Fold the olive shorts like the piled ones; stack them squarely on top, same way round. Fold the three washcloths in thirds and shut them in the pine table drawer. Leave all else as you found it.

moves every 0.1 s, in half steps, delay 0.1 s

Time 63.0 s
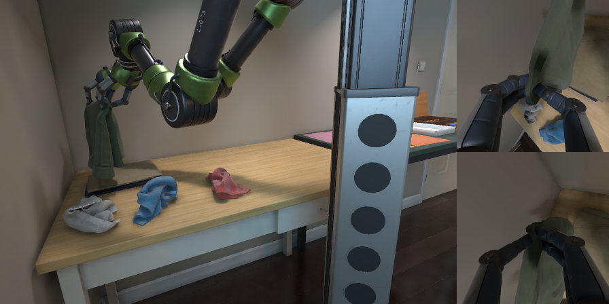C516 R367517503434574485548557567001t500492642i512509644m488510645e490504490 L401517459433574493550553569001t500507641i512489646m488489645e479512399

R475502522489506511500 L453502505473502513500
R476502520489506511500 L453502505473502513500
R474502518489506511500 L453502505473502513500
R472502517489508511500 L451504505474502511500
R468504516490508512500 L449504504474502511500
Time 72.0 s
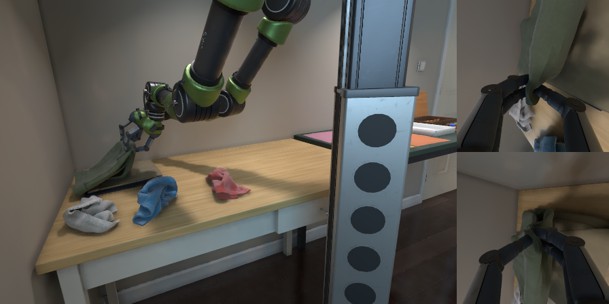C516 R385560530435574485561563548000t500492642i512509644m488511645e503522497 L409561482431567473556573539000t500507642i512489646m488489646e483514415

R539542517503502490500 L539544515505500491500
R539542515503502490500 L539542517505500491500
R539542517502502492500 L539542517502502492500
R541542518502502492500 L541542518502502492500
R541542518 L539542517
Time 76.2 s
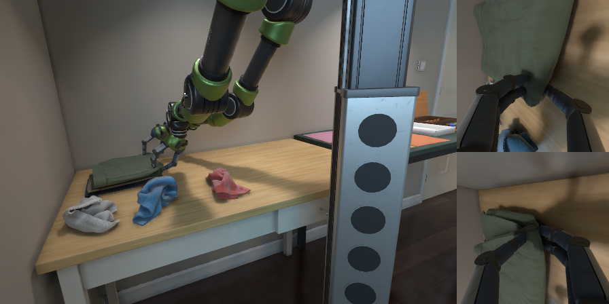C516 R403580542442581488568556548020t500481646i512518647m488518647e510524500 L429581493437574476563567541022t500521646i512482647m488482646e488510422

Rt500498500i500502500m500502500 Lt500501500i500498500m500498500
hold
R502496499t500496500i500503500m500503500 L502496499t500504500i500496500m500496500
Rt500496500i500504500m500504500 Li500496500
R504496499i500503500 L504496499i500497500
hold
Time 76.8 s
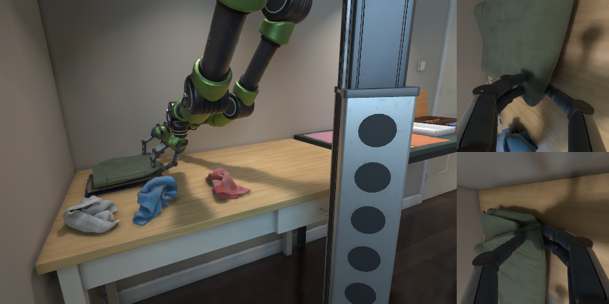C516 R404580542442581488568556548028t500477646i512522647m488522647e510525500 L429580493437574476562567541028t500523645i512478647m488478647e488510422

Rt500497500i500503500m500503500 Lt500503500i500497500m500497500
Lm500497500
R502496499
hold
Rt500497500i500503500m500503500 Lt500503500i500497500m500497500
L502496499
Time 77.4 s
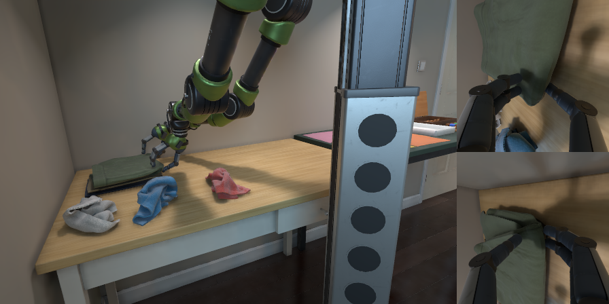C516 R404580542442581488568556548035t500473646i512526647m488525647e510525500 L429580493437574476562567541035t500527645i512474647m488474647e488510422

R503496497
hold
R505496497t500498500i500503500m500503500 L505496497t500502500i500498500m500497500
R508494500i500502500 L509496498i500498500
R515492504 L516494502m500498500
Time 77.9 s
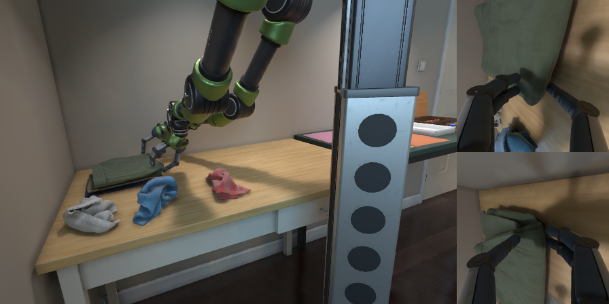C516 R404580542442581488568556548042t500470646i512529647m488529647e511525500 L430580494437574476562567541042t500530646i512471647m488471647e488510422

R523488506 L523490506
R532484511 L532484511
R542478514 L542476514
R549470518 L550470516
R553464519 L553464519
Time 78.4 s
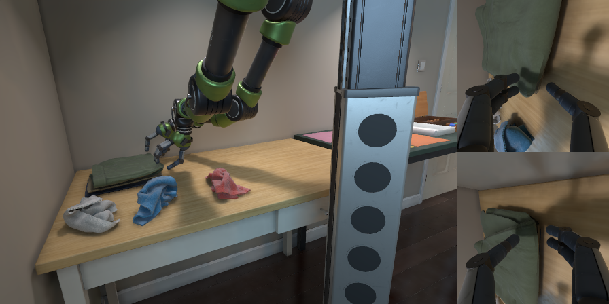C516 R410577545442581488568556548043t500469646i512529647m488530647e515527499 L436577496437574476563567541043t500531646i512470647m488470647e491511423

R555462519 L555462519
R553458519 L553458519
R551456518 L551456518
R547452517 L549454518
R545452517 L545452517
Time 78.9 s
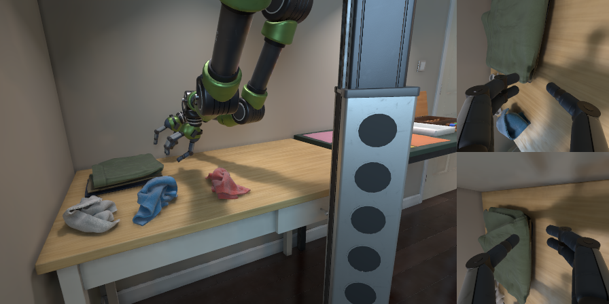C516 R420569549442581488568556548043t500469646i512529647m488530647e521530498 L445570500437574476562567541043t500531646i512470647m488470647e496511424

R539454515 L542454514
R534460512 L534458512
R526466509 L527466508
R519474505 L519474505
R513482504 L512484501
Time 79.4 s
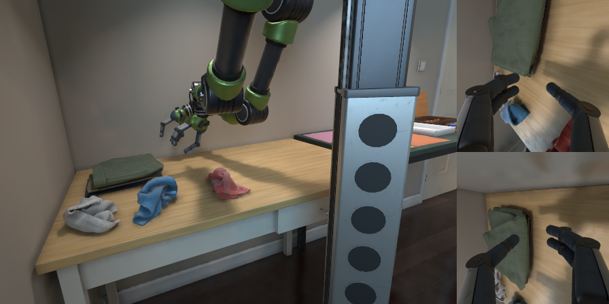C516 R426562552442581488568556548043t500469646i512529647m488530647e523531498 L452562503437574476563567541043t500531646i512470647m488470647e498510425

hold
hold
hold
hold
B498500498
B492500491
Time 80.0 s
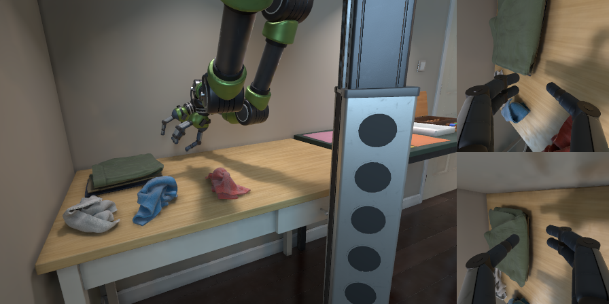C516 R427561552442581488568556548043t500469646i512529647m488530647e524531498 L453561503437574476563567541043t500531646i512470647m488470647e499510426

B483499481
B472499470
R509492496501500502500 B463499461
B455500451
B448500443
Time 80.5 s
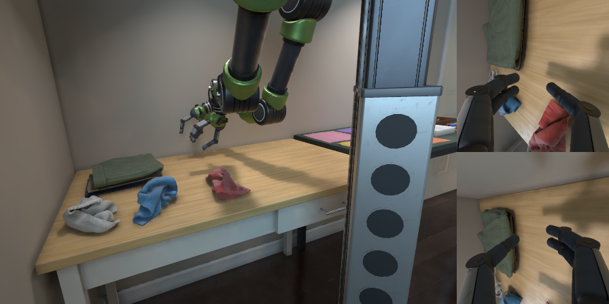C516 R459561561441580495573556540043t500469646i512529647m488530647e549531496 L478561510435574483567567533043t500531646i512470647m488470647e516511427

B441500436
L499498496 B436501430
B431501425
B428502421
B426502419
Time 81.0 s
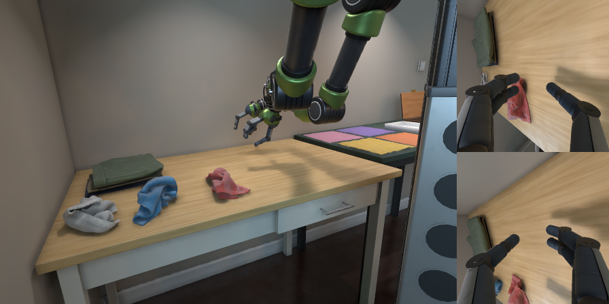C516 R531561567441580510580556521043t500469646i512529647m488530647e602531482 L538561513433574500573567515043t500531646i512470647m488470647e553511423

B426502419
B427502420
B429502422
B432502425
B437501430
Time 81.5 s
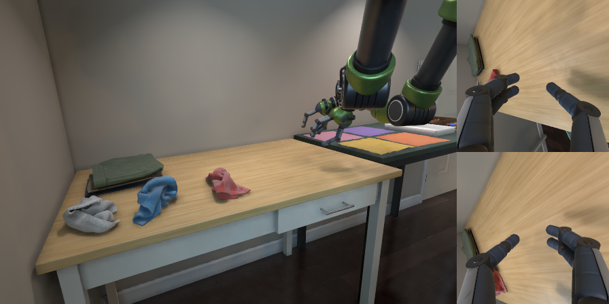C516 R611561552446580526583556498043t500469646i512529647m488530647e655531451 L602561498435574519574567495043t500531646i512470647m488470647e592510408

B443500437
B450500444
B457499453
B465499462
B474499472
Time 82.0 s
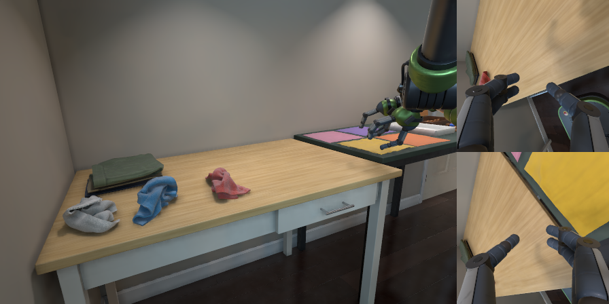C516 R661560530452580536581556482043t500469646i512530647m488530647e685531422 L642561478440574531572567481043t500531646i512470647m488470647e615510393

B484500482
B493500492
hold
hold
hold
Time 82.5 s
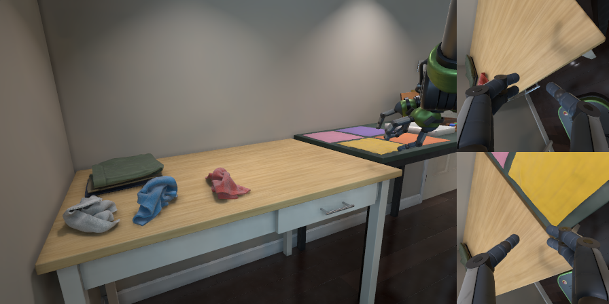C516 R669561526454580537580556480043t500469646i512530647m488530647e690531417 L648561475441574532571567478043t500531646i512470647m488470647e619510390

hold
hold
hold
hold
hold
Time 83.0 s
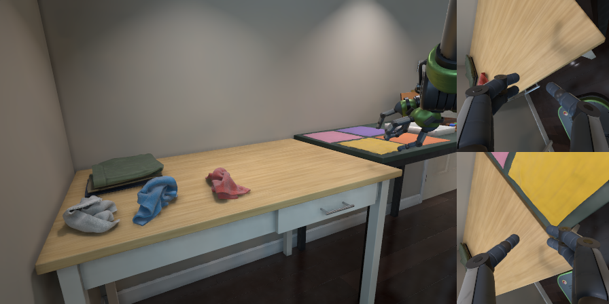C516 R669561525454580537580556480043t500469646i512530647m488530647e690531417 L648561474441574533571567478043t500531646i512470647m488470647e619510389

hold
hold
hold
hold
R496498493501500498500t500503499i500498499m500498499 L484498498498498499500t500508500i500492500m500492500
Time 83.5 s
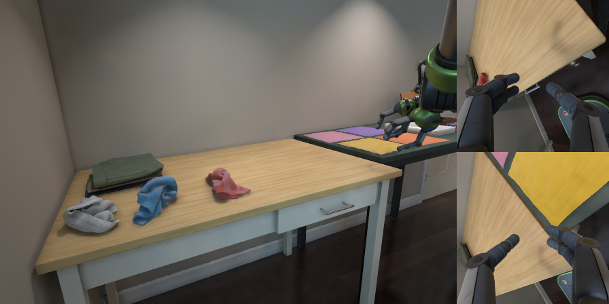C516 R669561525454580537580556480043t500469646i512530647m488530647e690531417 L648561475441574532571567478043t500531646i512470647m488470647e619510389

R493500488502498494500t500509498i500494499m500493499 L467498499497496497500t500517500i500483500m500484500
R488500478505496489500t500503499i500498499m500498499 L444500501493492494500t500524500i500476500m500476500
R484502467507494483500t500508498i500493499m500493499 L425500502490488493500t500527500i500473500m500473500
R479502455510494480500t500498501i500500501m500500501 L400498501488484490500
R476502445511492476500m500500501 L382498500484482489500i500489499
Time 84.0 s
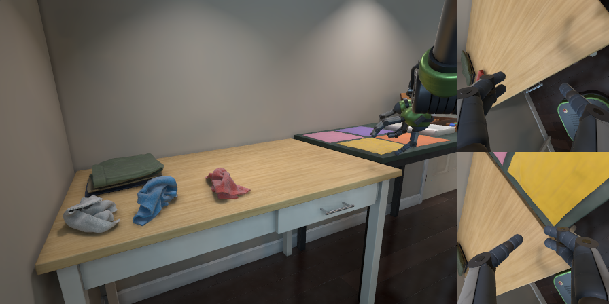C516 R667561522459582539585550483030t500477644i512524646m488524646e688533412 L638561475442577526575563479102t500560646i512441648m488441647e613513390

R472502436512490472500i500502501 L368498496485482487500
R471500432512490470500 L363496493485482486500
R469502427511490470500 L362496488488482484500
R467504424511488470500 L360496488490482483500
R466506422511488470500 L361496486493484481500
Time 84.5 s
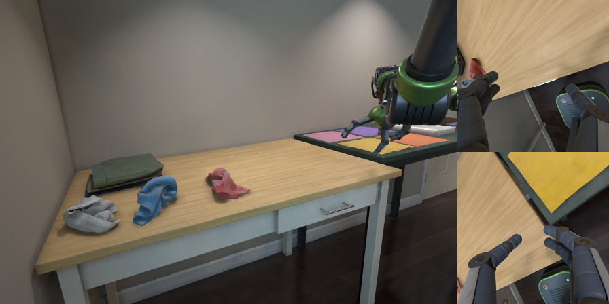C516 R662562509472586543594534492035t500473646i512526647m488526647e683538400 L612561474448584512583553483110t500564646i512437647m488438647e599519390

R464506421511488470500 L359496483495484482500
R461508418510486472500 L360496482497484481500
R459510418508486471500 L360496480499484481500
R457512417508484471500 L360498480502486480500
R457514417508484471500 L361498478505486481500
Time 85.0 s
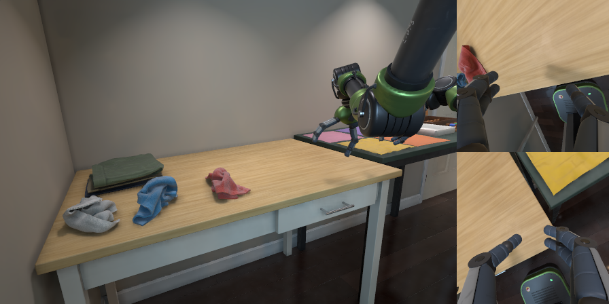C516 R655564494486587547599515503035t500473646i512526647m488526647e680540385 L586561471459591505591542491110t500564646i512437647m488438647e584524386

R456516419508482471500 L361500478508486479500
R454518421508480473500 L363500476512486480500
R454522421508478473500 L365502477516486482500
R451526422508476473500 L370502476517488482500
R449528421508474471500 L377502478519488483500
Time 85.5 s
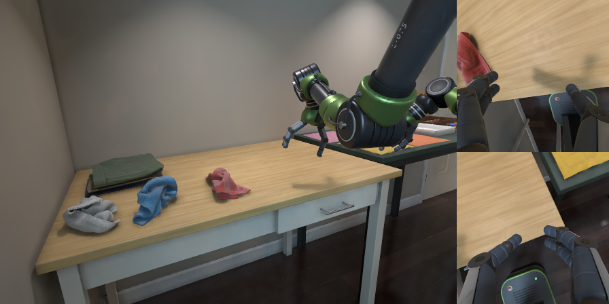C516 R646568479496586550599495516035t500473646i512526647m488526647e681540371 L560562467471595509596529502110t500564646i512437647m488438647e572528380

R447532421508472471500 L386504478521488485500
R447534421511468470500 L394504479520488487500
R448538425512466470500 L402506479522488489500
R449538430512464472500 L408504480522488489500
R450540434512464472500 L414504482523488492500
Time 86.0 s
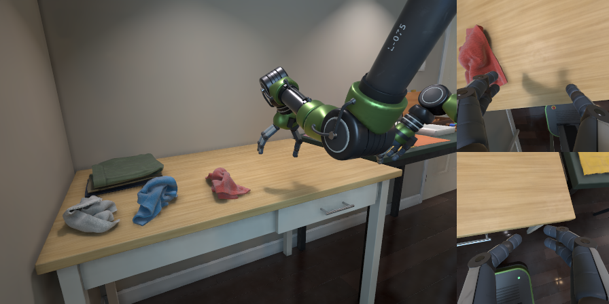C516 R636575465502583556590474535035t500473646i512526647m488526647e687539362 L539563464479596520597519513110t500564646i512437647m488438647e563530373

R451542438514464473500 L418504481523488492500
R451542445516464473500 L420504482522488494500
R454544450517464476500 L424506481522488494500
R455544454517464476500 L426506481522488494500
R456544458517464476500 L428506482522488496500
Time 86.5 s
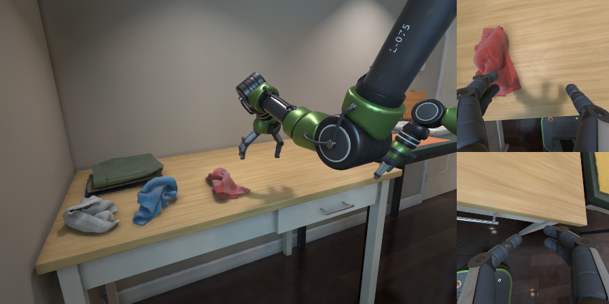C516 R627583455502576565574455551035t500473646i512526647m488526647e693538360 L524564461482593533597511523110t500564646i512437647m488438647e559532366

R457544461519464476500 L431504481522488496500
R458544465519464476500 L443504482519490497500
R461546468520464479500 L454502485515492498500
R461544470520464479500 L456502486515492500500
R461544475522464479500 L454502485516490500500
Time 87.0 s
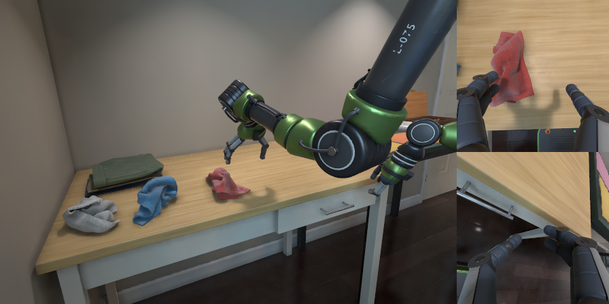C516 R618592448497567574552438558035t500473646i512526647m488526647e696538363 L512565458482588543595505530110t500564646i512437647m488438647e557533362

R463542477522464479500 L459502484515492500500
R464542480524464480500 L466502486513492499500
R466542482524466480500 L472500488509494498500
R467542485525466478500 L474500489508494500500
R468542487525466478500 L474500489508494500500
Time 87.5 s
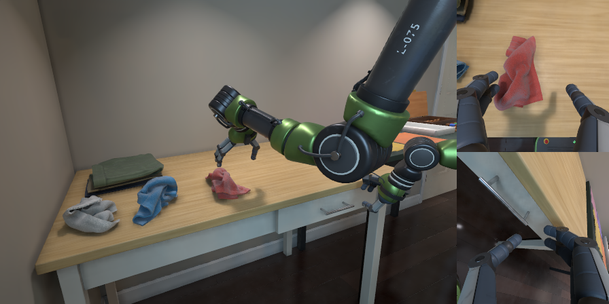C516 R611600445487555582528422557035t500473646i512526647m488526647e696539367 L505565456480585549593502536110t500564646i512437647m488438647e556534359

R468540487526466480500 L476500489508494500500
R470540488526466480500 L476500489508494500500
R470540488526466480500 L478500490508494500500
R470538489526466480500 L486500492
R472538490524466480500 L493500494504498501500
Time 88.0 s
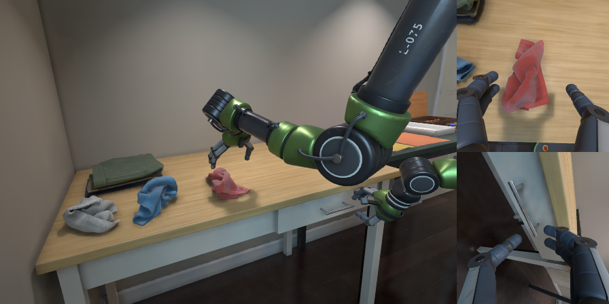C516 R604608443475543587505411545035t500473646i512526647m488526647e694539370 L500565455478582552592500539110t500564646i512437647m488438647e555534357

R474534489522468481500
R478530490519472485500 L501498498
R482522491516478488500
R488516492511484491500
R493510494
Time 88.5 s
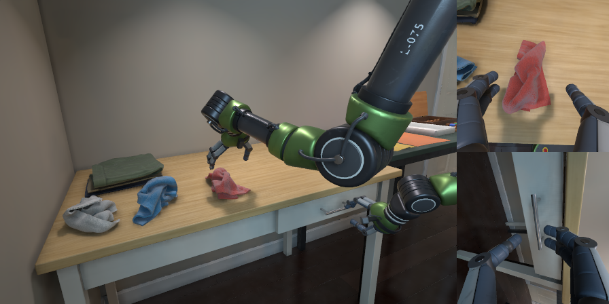C516 R600613442463535586488406533035t500473646i512526647m488526647e691540372 L500565454477582553592500539110t500564646i512437647m488438647e556535357

R497506495503494497500
R501502498
hold
hold
hold
hold
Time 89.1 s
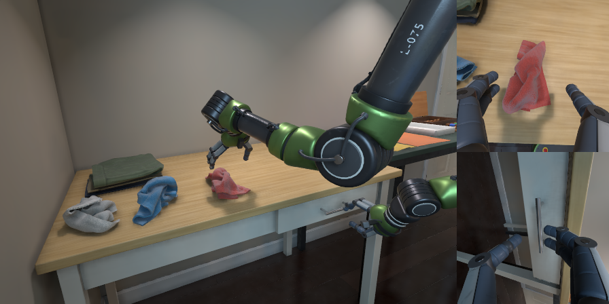C516 R599614441462534586486406531035t500473646i512526647m488526647e691540372 L500565454477582553592500539110t500564646i512437647m488438647e556535357

hold
hold
R504500501 L504498501
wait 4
R499500504t500503499i500498499m500498499
R497500510502500501500t500506499i500495499m500495499
R495500517503500503500t500502500i500498500m500498500
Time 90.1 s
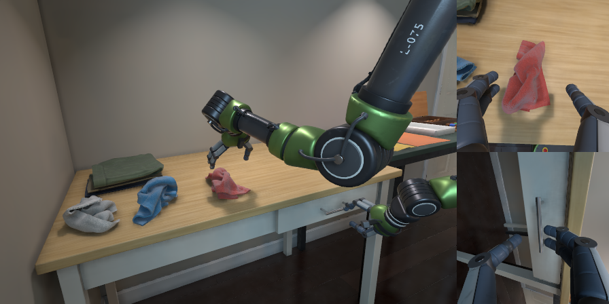C516 R599614442462534586486406531034t500474645i512525646m488525646e690540372 L500565455477582553592500539110t500564646i512437647m488438647e556535357

R494500523505500504500t500504499i500497499m500496499
R489502532505500504500t500498501i500501501m500501501
R487502538507502504500
R486504542507502504500
R486502544507500504500i500501500m500501500
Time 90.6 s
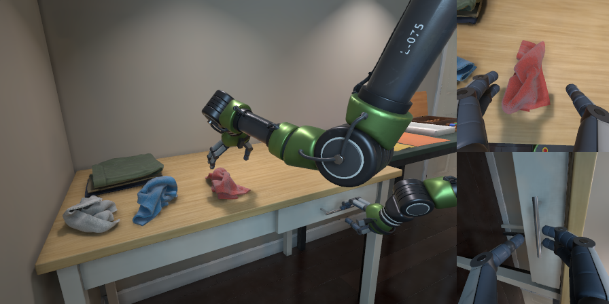C516 R597615447461531587488405528031t500476646i512524647m488523647e686540373 L500565455477582553592500539110t500564646i512437647m488438647e556535357

R487502540508500502500
R488502534506500502500
R491500526
R494500521
R496500513502500501500
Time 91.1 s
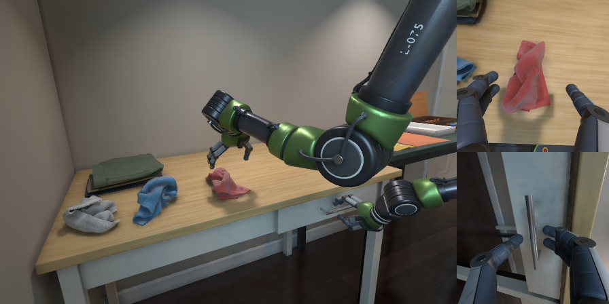C516 R595615454461527588489404524032t500475646i512524647m488524647e681541375 L500565455477582553592500539110t500564646i512437647m488438647e556535357

hold
hold
Rt500505500i500496500m500496500
Rt500506500i500495500m500495500
Rt500506500i500495500m500495500
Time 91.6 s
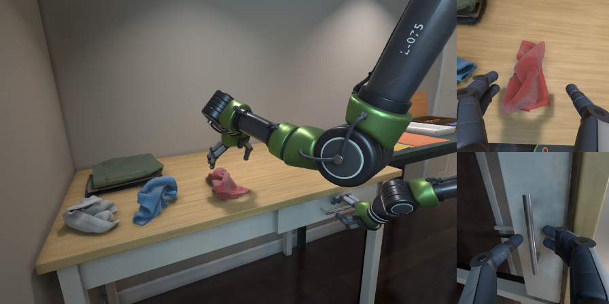C516 R594615456461526588489403524028t500477646i512523647m488523647e680541376 L500565455477582553592500539110t500564646i512437647m488438647e556535357

Rt500506500i500495500m500495500
Rt500506500i500495500m500495500
Rt500506500i500495500m500495500
Rt500506500i500495500m500495500
Rt500506500i500495500m500495500
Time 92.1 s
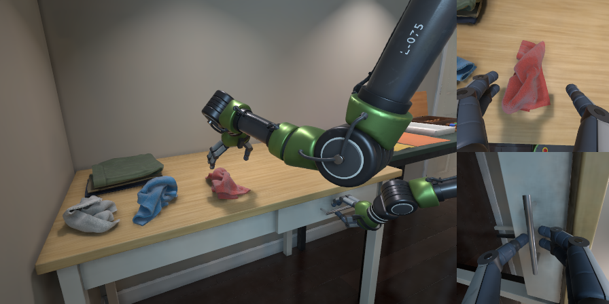C516 R594615456461526588489403524012t500486646i512515647m488515647e680541376 L500565455477582553592500539110t500564646i512437647m488438647e556535357

Rt500506500i500495500m500495500
Rt500506500i500495500m500495500
Rt500501500i500495500m500494500
Rt500500499i500494500m500494500
Rt500503499i500499500m500499500
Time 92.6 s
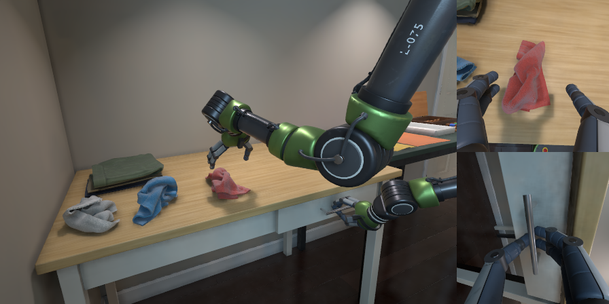C516 R594615456461526588489403524000t500492646i512509647m488508647e680541376 L500565455477582553592500539110t500564646i512437647m488438647e556535357

Rt500510496i500496498m500496498
R502498499t500519491i500490494m500490494
Rt500526484i500483490m500483490
Rt500526484i500484491m500484491
Rt500525484
